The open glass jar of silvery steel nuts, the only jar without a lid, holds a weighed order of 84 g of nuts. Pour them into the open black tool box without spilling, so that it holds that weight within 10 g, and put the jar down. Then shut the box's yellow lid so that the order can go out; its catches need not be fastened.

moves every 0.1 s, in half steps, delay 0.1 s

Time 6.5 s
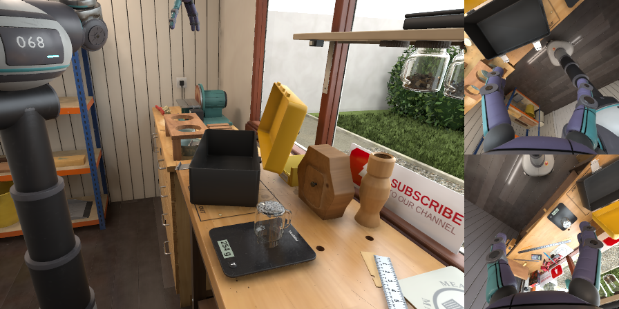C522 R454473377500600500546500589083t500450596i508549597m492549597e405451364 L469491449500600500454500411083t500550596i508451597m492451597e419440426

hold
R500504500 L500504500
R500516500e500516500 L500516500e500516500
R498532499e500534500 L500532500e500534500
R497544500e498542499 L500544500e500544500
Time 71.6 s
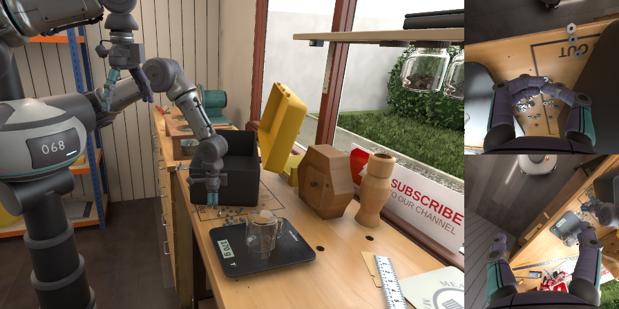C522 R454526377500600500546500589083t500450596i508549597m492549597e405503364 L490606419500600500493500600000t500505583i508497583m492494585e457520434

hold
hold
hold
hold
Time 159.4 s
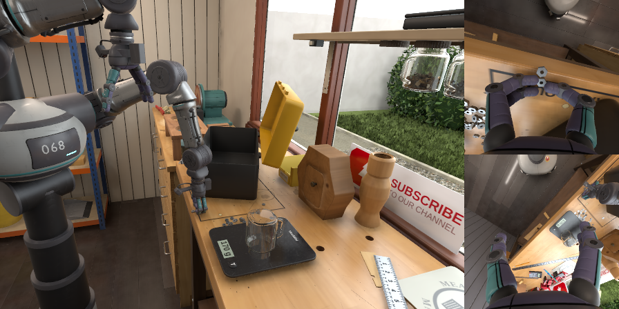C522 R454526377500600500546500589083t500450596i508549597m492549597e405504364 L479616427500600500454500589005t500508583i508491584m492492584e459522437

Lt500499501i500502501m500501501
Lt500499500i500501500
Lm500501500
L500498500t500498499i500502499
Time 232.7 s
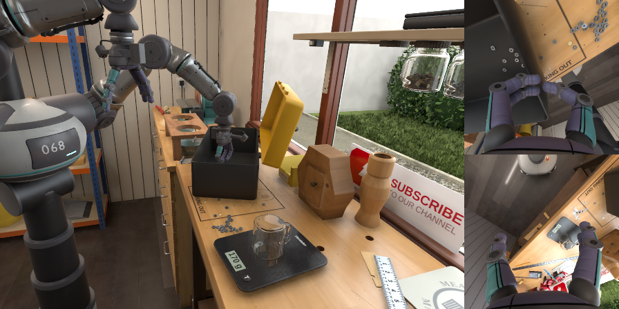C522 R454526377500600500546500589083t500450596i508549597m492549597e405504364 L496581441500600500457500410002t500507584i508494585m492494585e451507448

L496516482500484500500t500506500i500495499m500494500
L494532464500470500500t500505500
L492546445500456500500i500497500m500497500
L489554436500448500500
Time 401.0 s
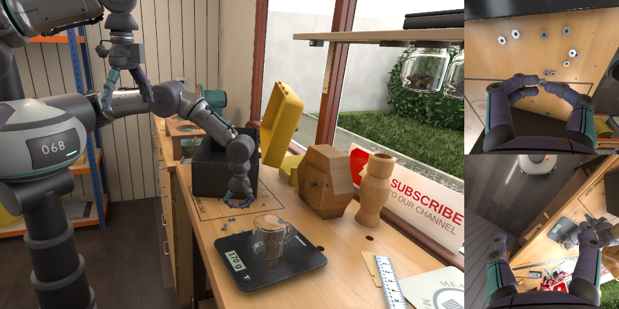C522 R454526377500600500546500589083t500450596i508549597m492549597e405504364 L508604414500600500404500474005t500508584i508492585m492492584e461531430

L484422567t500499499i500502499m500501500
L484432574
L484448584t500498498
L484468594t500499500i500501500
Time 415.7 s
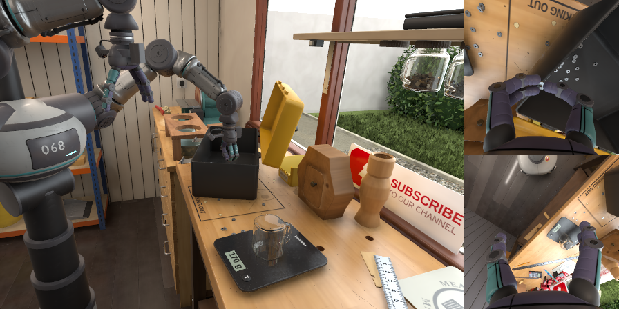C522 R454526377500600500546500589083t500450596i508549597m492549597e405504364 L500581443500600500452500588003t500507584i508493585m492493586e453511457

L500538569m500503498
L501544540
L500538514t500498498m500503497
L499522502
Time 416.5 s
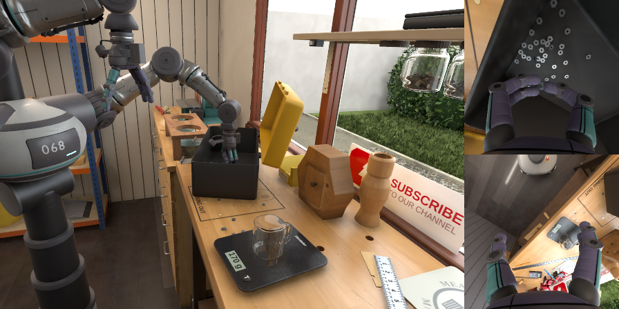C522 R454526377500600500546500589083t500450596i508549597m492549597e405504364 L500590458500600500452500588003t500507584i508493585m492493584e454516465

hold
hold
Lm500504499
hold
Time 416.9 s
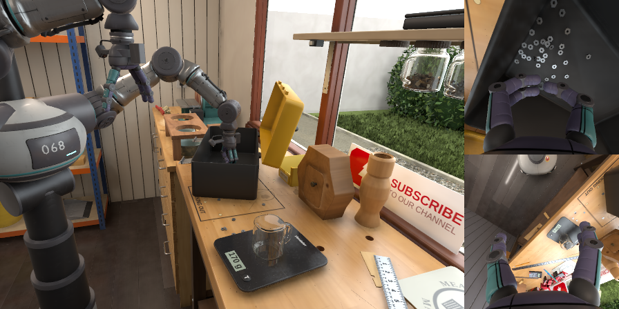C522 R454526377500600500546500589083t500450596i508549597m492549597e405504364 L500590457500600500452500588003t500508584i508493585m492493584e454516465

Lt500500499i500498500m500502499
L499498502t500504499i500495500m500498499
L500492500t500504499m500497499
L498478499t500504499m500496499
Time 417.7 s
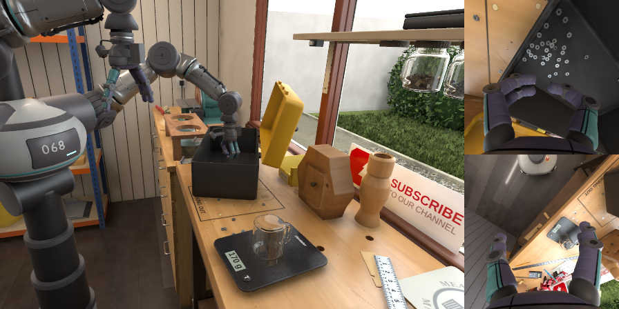C522 R454526377500600500546500589083t500450596i508549597m492549597e405504364 L500582452500600500448500586013t500512583i508489585m492489584e452513463

L509488401500486500500
L510498399500488500500
L510504399500488500500
L508522405500488500500
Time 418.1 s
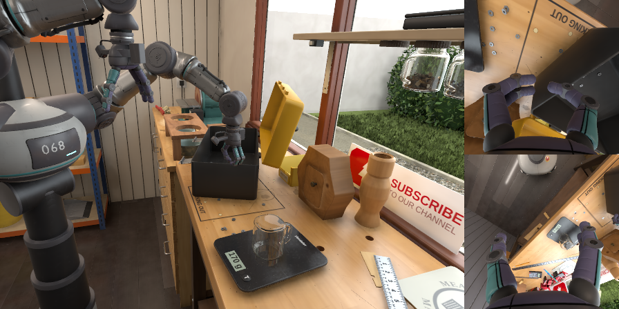C522 R454526377500600500546500589083t500450596i508549597m492549597e405504364 L503580431500600500440500580013t500512584i508488585m492488585e455512449

L506546419500488500500
L504572449500492500500
L502590480500496500500
L501596496498498499500
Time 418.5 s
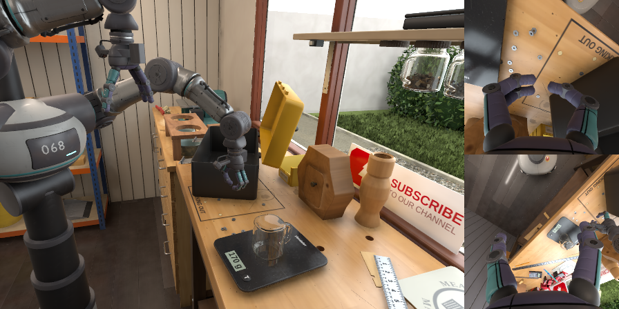C522 R454526377500600500546500589083t500450596i508549597m492549597e405504364 L504592416500600501435499576013t500512584i508488585m492488585e458521436

L500594500498498499500
L500574500
L500550500
L499524502
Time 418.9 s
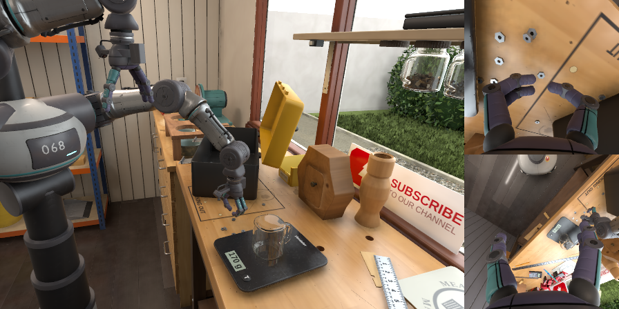C522 R454526377500600500546500589083t500450596i508549597m492549597e405504364 L504609416500600500434500575013t500512584i508488585m492488585e462533434

L499508502
hold
L500498500
L500500500
L500508500500498500500
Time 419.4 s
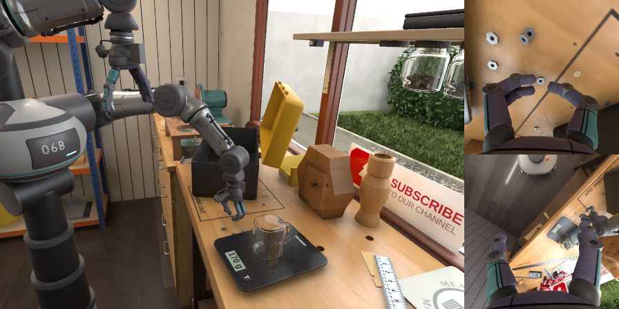C522 R454526377500600500546500589083t500450596i508549597m492549597e405504364 L504612416500600500434500575013t500512584i508488585m492488585e463536434

L500516500
L500516500500498500500
L498512499
L498506499
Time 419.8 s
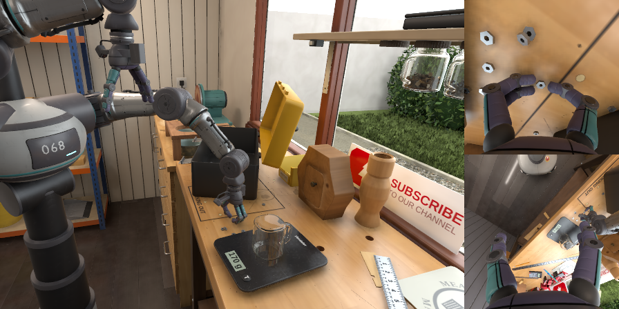C522 R454526377500600500546500589083t500450596i508549597m492549597e405504364 L504615416500600500433500574013t500512584i508488585m492488585e463538433

hold
Lt500498500i500502500m500502500
Lt500495500i500505500m500505500
hold
Lt500498499i500501499m500501499
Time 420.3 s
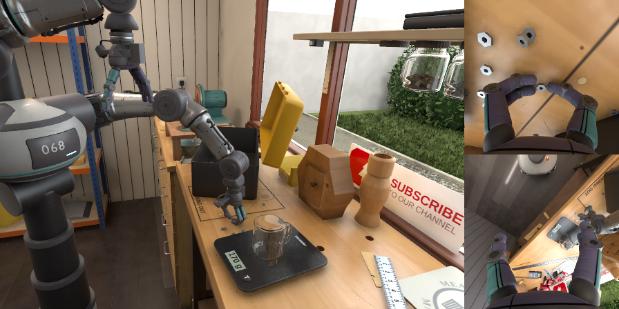C522 R454526377500600500546500589083t500450596i508549597m492549597e405504364 L504615416500600500433500574009t500511584i508490585m492490585e463539433

Lt500499499i500501499m500501499
Lt500499499
hold
hold
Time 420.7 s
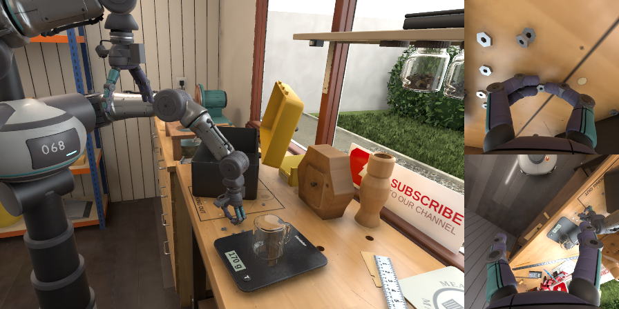C522 R454526377500600500546500589083t500450596i508549597m492549597e405504364 L504616416500600500433500574005t500508583i508493584m492491584e463539433

hold
L500498500
L500494500t500500501i500500501m500501501
L500490500t500500501m500501500
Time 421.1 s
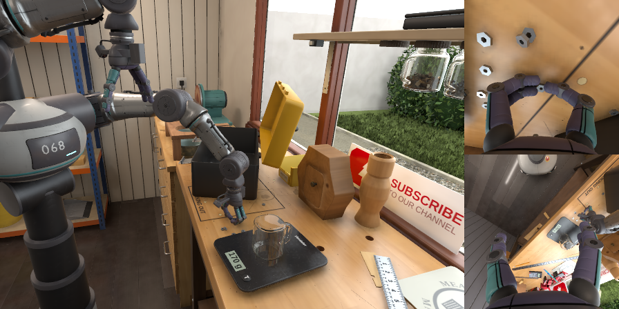C522 R454526377500600500546500589083t500450596i508549597m492549597e405504364 L504616416500600500433500574005t500508583i508493584m492491584e463539433

L499482504t500499500i500501500
L496456519t500499500i500501500m500501500
L493428534t500499499m500501500
L490416542t500498499
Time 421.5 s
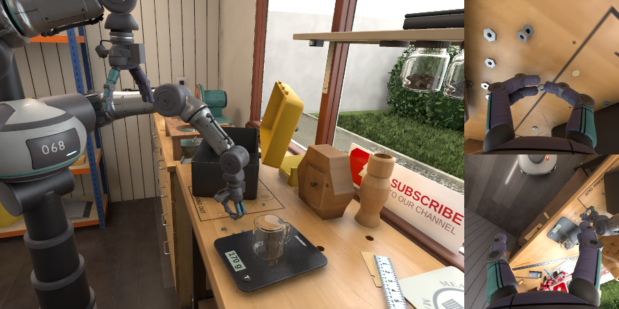C522 R454526377500600500546500589083t500450596i508549597m492549597e405504364 L504610418500600500433500574004t500508584i508493584m492492585e463534435

L490414545i500501500m500502499
L492414546
L491420550t500499500i500500501m500502499
L493446544m500502500
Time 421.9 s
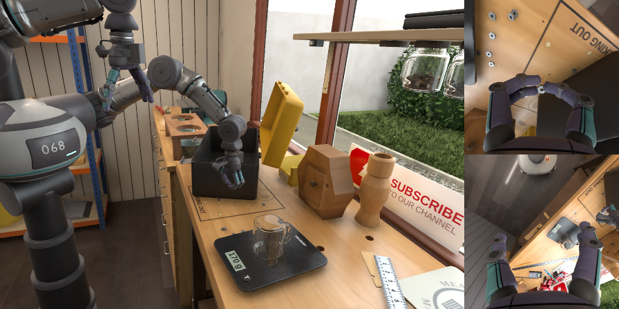C522 R454526377500600500546500589083t500450596i508549597m492549597e405504364 L502592427500600500433500574003t500507584i508494584m492492585e458518443

L495478524m500503500
hold
Li500500499m500503499
Lm500503499
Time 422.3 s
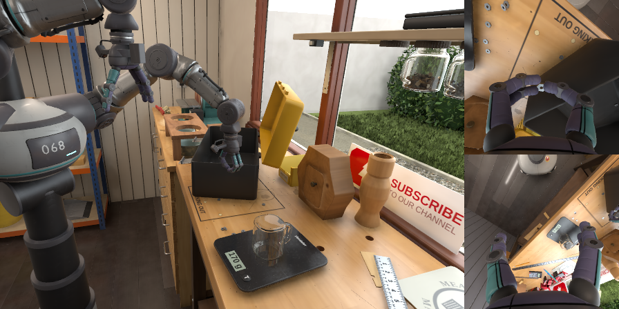C522 R454526377500600500546500589083t500450596i508549597m492549597e405504364 L501585433500600500433500574004t500508584i508494585m492492586e455513448

L500494507
L498488520m500503498
L496484529m500503498
L498484530
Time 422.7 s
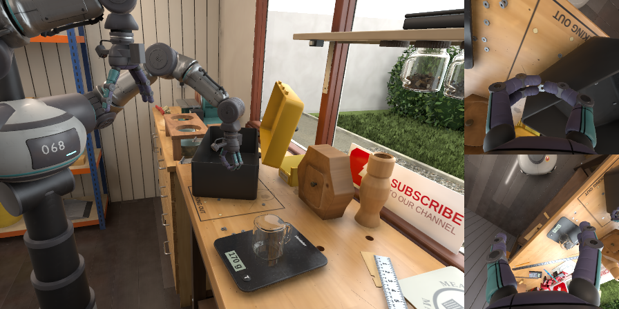C522 R454526377500600500546500589083t500450596i508549597m492549597e405504364 L501584435500600500432500574003t500508584i508494584m492493586e455513449

L498486545m500503498
L495490573t500498499
L494506584m500503498
L496530575
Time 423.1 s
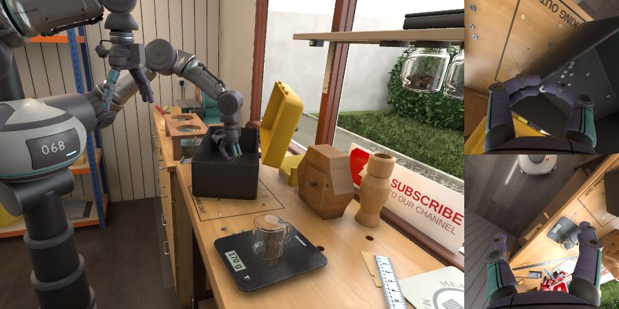C522 R454526377500600500546500589083t500450596i508549597m492549597e405504364 L500581446500600500433500574003t500508585i508494584m492493585e452511456

L498544550
L500542524m500503499
L500528507
Lt500497498
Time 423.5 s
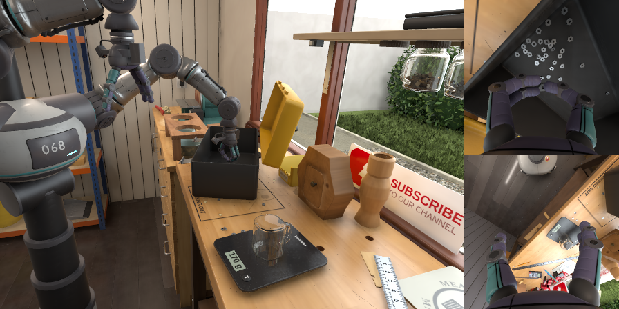C522 R454526377500600500546500589083t500450596i508549597m492549597e405504364 L500589457500600500433500574003t500508585i508494584m492493584e454515463

L498502499
hold
hold
Lt500500498i500497501m500501499
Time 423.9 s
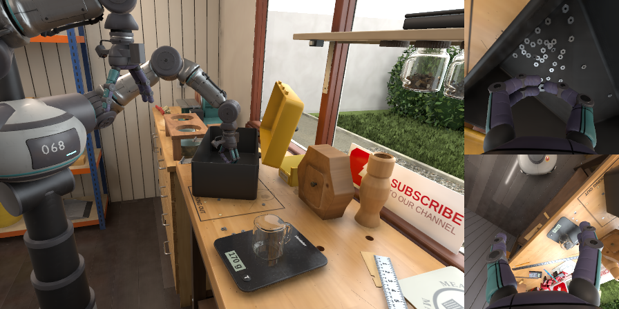C522 R454526377500600500546500589083t500450596i508549597m492549597e405504364 L500590458500600500433500574003t500508585i508494584m492493585e454515463

Lt500503498i500494501m500497499
Lt500504498i500495500m500496499
Lt500504499m500496499
Lt500503500m500497500
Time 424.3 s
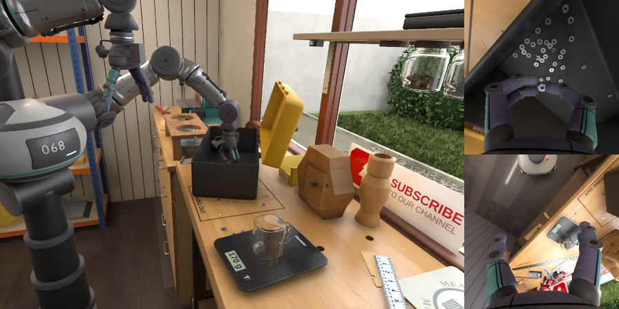C522 R454526377500600500546500589083t500450596i508549597m492549597e405504364 L500590458500600500433500574008t500510583i508490585m492491584e454515463

Lt500501501m500498501
hold
Lt500500501
hold
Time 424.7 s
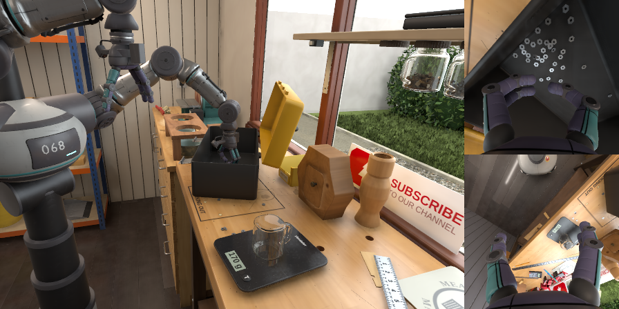C522 R454526377500600500546500589083t500450596i508549597m492549597e405504364 L500590458500600500433500574013t500513583i508488585m492489584e454515463

hold
hold
hold
L500482500498496496500
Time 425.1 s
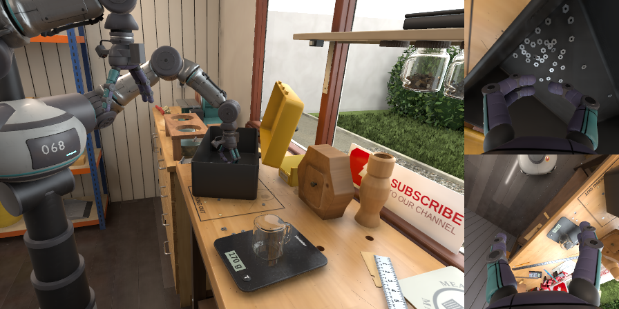C522 R454526377500600500546500589083t500450596i508549597m492549597e405504364 L500590458500600500433500574013t500513584i508488585m492488585e454515463

L503462495494492491500
L520454472487484484500
L537456448481474474500
L551470431478470472500
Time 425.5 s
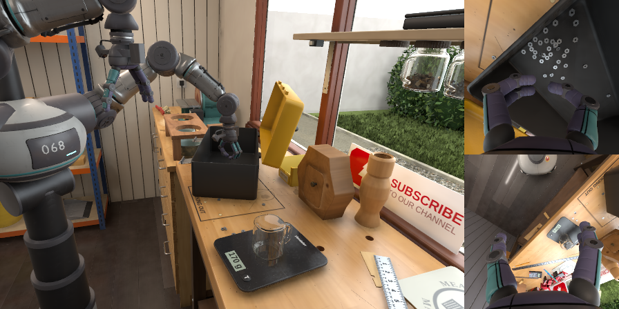C522 R454526377500600500546500589083t500450596i508549597m492549597e405504364 L502584455507600495428508569013t500513584i508488585m492488585e452512463

L557486423478472472500
L560496420480474473500
L560498420480472473500
L560500420481472472500
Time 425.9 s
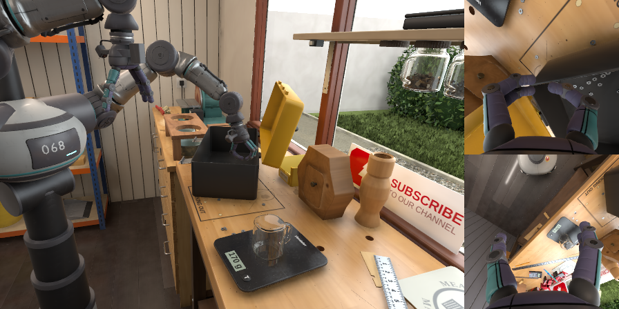C522 R454526377500600500546500589083t500450596i508549597m492549597e405504364 L514580439530594484420534549013t500513584i508488585m492488585e454512456

L557502420479472471500
L557508420479472471500
L556520425480474473500
L545546441482478477500
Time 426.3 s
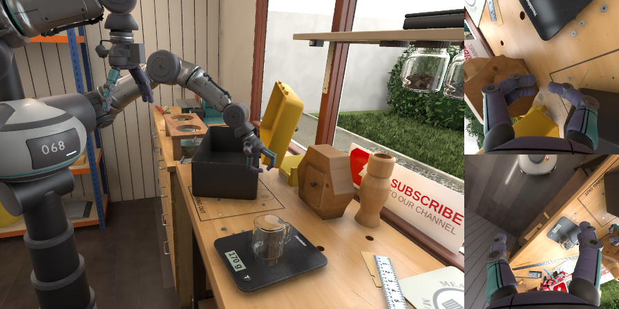C522 R454526377500600500546500589083t500450596i508549597m492549597e405504364 L527580421553582479421557524013t500513584i508488585m492488585e458518443

L529570459487482481500
L514586480490488486500
L503590495494492491500
L499572502
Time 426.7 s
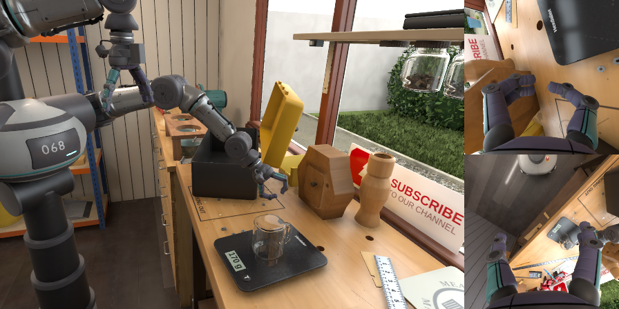C522 R454526377500600500546500589083t500450596i508549597m492549597e405504364 L535592411566572479428568508013t500513584i508488585m492488585e462532433

L500552500500498497500
L500538497498498499500
L502532494
L501524496
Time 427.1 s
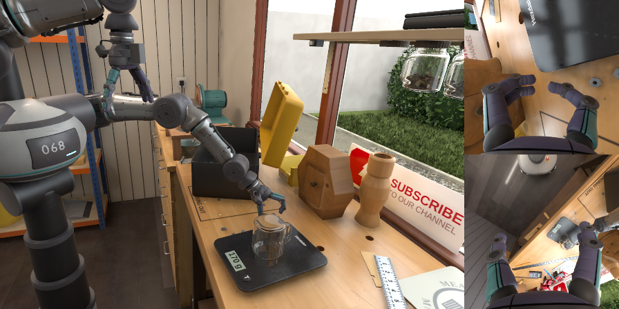C522 R454526377500600500546500589083t500450596i508549597m492549597e405504364 L535606411569570480430571505013t500513584i508488585m492488585e463543432

L500516497
L501506498
L502500497
L503500492
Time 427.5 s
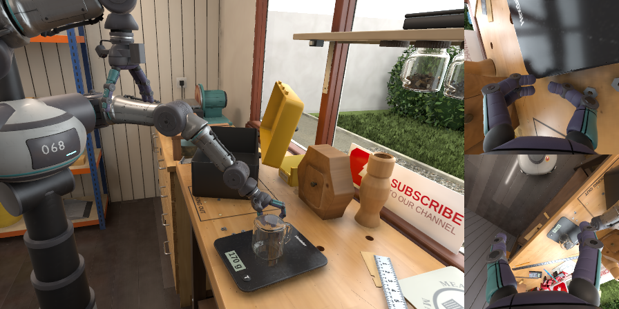C522 R454526377500600500546500589083t500450596i508549597m492549597e405504364 L535611410569570480429571504013t500512584i508488585m492488585e463547431

L506500487
L506500485
L507498483
L508500481
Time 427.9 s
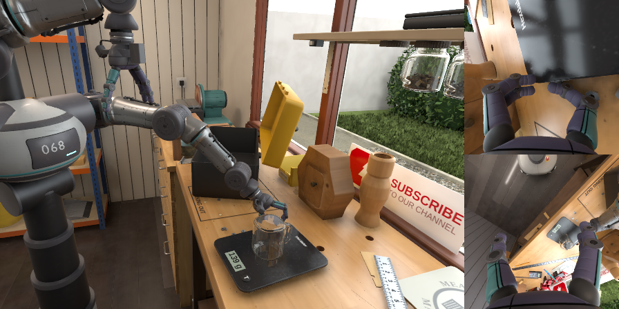C522 R454526377500600500546500589083t500450596i508549597m492549597e405504364 L536611408569570480429571504013t500512583i508488585m492488585e463550430

L506500482
L503498485t500501501
hold
L499494502
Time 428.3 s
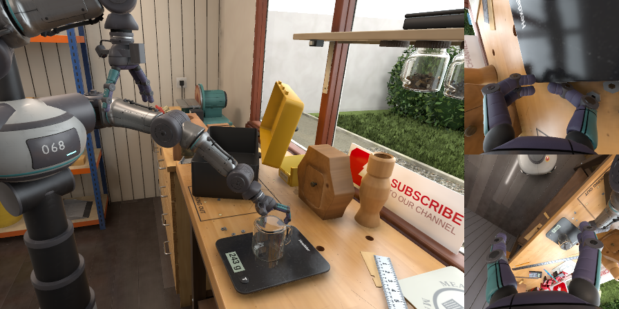C522 R454526377500600500546500589083t500450596i508549597m492549597e405504364 L538611405569570480429571504013t500512583i508488585m492488585e462553428

L493486510499498502500
L482482512493486510500
L470484511486472520500
L467484506483464527500
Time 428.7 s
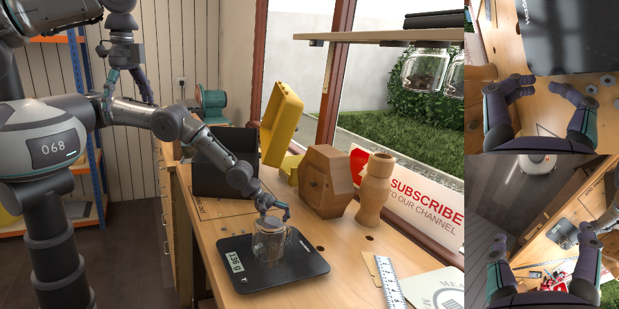C522 R454526377500600500546500589083t500450596i508549597m492549597e405504364 L536609406567571481427569500014t500513584i508488585m492488585e462548428

L466486503481462530500t500499500
L466488500481460530500
L466488500481460530500
L466486500480460532500
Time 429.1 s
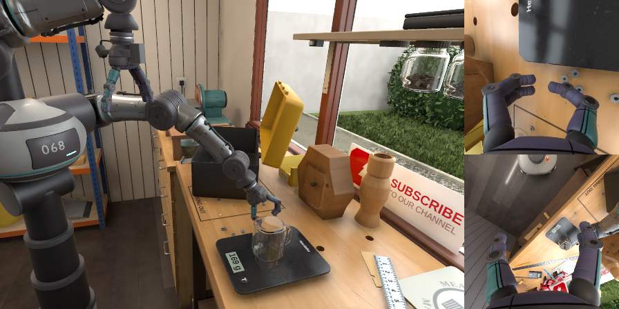C522 R454526377500600500546500589083t500450596i508549597m492549597e405504364 L528606407555583488419549469013t500512584i508488585m492488585e460539424

L464488502480460532500
L464488502481460530500
L467488501482462529500
L474492501484470523500
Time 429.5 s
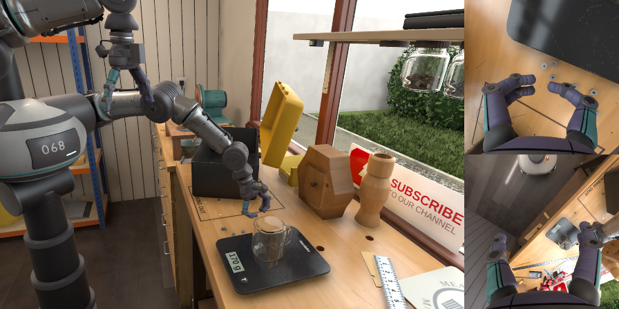C522 R454526377500600500546500589083t500450596i508549597m492549597e405504364 L521603407538592489424523439013t500512584i508488585m492488585e459534423

L482494502488480516500
L490496500494490508500
L497498500498496503500
hold
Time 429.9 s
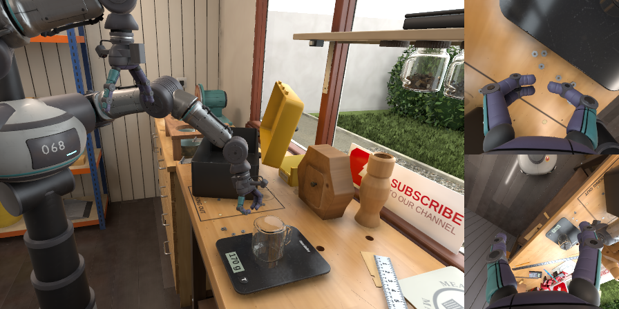C522 R454526377500600500546500589083t500450596i508549597m492549597e405504364 L516602408528595486434508426013t500512584i508488585m492488585e458532424

L500500500
L498500499502502501500t500499500i500501500m500502500
L492504497504514501500t500495500i500505500m500505500
L483508493508528503500m500505500
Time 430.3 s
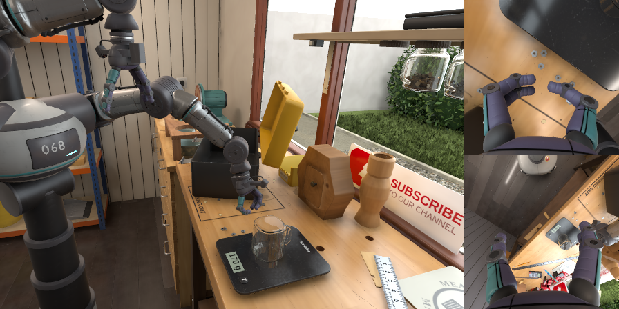C522 R454526377500600500546500589083t500450596i508549597m492549597e405504364 L516602408527595486434508426012t500512584i508488585m492488585e458532423

L471512489511548508500t500496500i500505500m500505500
L460518484516566512500t500497500i500505500m500505500
L454520482519574511500t500497500i500505500m500505500
L452520481521576512500t500496500i500505500m500505500
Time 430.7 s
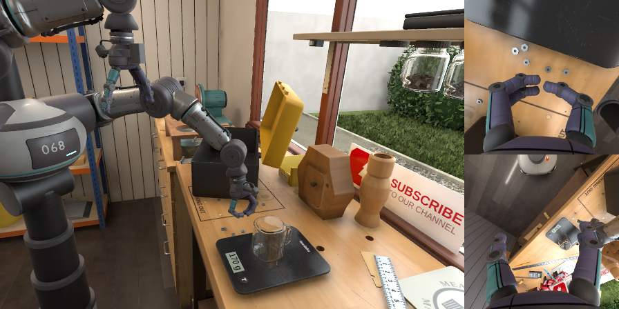C522 R454526377500600500546500589083t500450596i508549597m492549597e405504364 L510605405517598487412509453002t500507584i508494585m492494585e458532423

L454522482521576512500t500496500
L457520481519572511500t500499499i500502499m500502499
L466514486513556509500t500498498i500502499m500502498
L477512491508538506500i500502499m500502498
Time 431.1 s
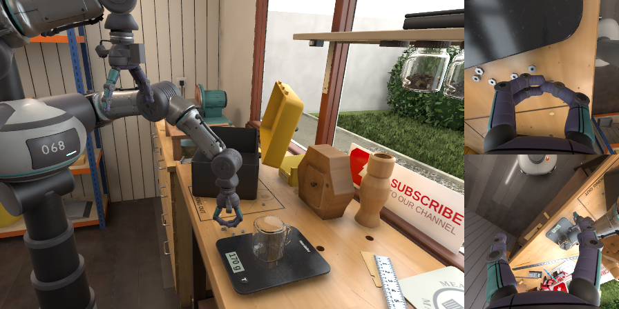C522 R454526377500600500546500589083t500450596i508549597m492549597e405504364 L500610401503600496400504509000t500504585i508498585m492498585e457534420

L488516496505518503500m500502499
L496522499
L500520500500500500500
L500514500
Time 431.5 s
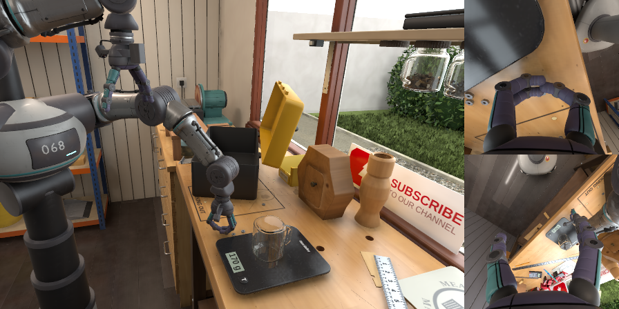C522 R454526377500600500546500589083t500450596i508549597m492549597e405504364 L497614400500600500404500526000t500504584i508499585m492499584e457537418

L499506504
L497502510
L494500518
L493500527
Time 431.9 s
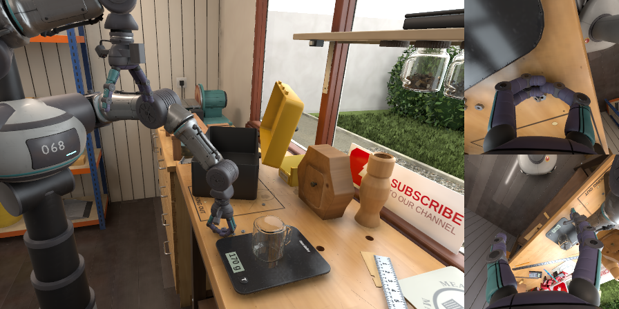C522 R454526377500600500546500589083t500450596i508549597m492549597e405504364 L497616401500600500404500526000t500504584i508499584m492499584e457538419

L492500531
L492500531
L494500530
L495500528
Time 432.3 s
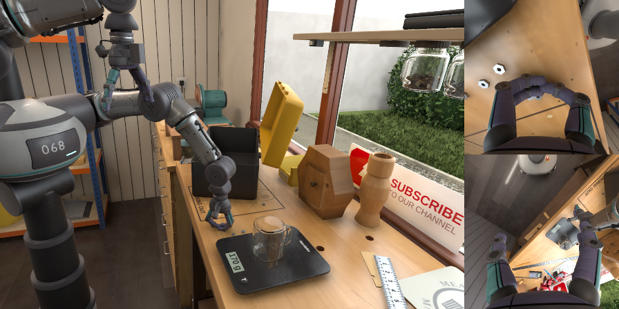C522 R454526377500600500546500589083t500450596i508549597m492549597e405504364 L495616407500600500404500526000t500504584i508499584m492499584e458534422

L494500523
L495498514
L499490504
L503480500
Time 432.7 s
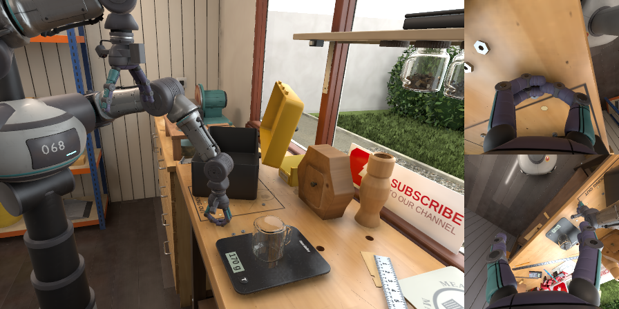C522 R454526377500600500546500589083t500450596i508549597m492549597e405504364 L494615412500600500404500526000t500504584i508499584m492499584e459532424

L506468499t500501500i500499500m500499500
L510458500t500505500i500493500m500493500
L512464501t500508500i500490500m500490500
L509478501t500507500m500491500
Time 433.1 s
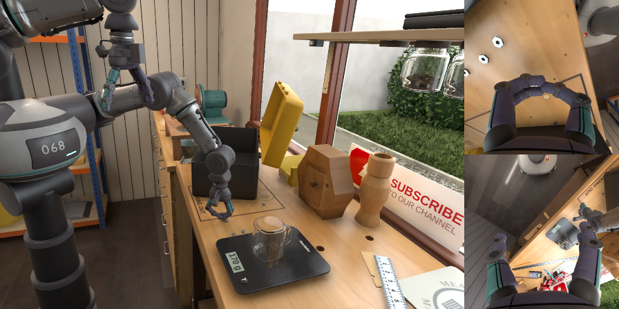C522 R454526377500600500546500589083t500450596i508549597m492549597e405504364 L495609412500600500404500526000t500505584i508497585m492497585e458528425

L504490501
hold
hold
hold
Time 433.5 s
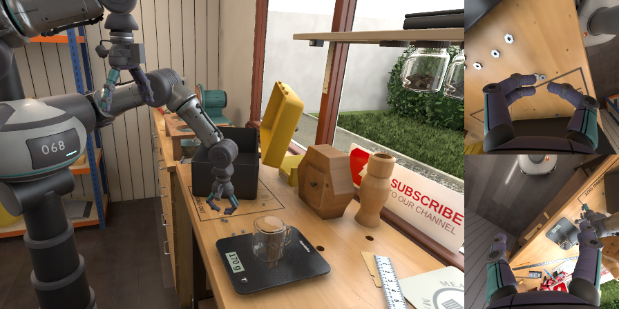C522 R454526377500600500546500589083t500450596i508549597m492549597e405504364 L497606412500600500404500526011t500512584i508489585m492489585e457526425

L502502501500490500500
L503506502500476500500
L505512503500458500500
L507516505500442500500
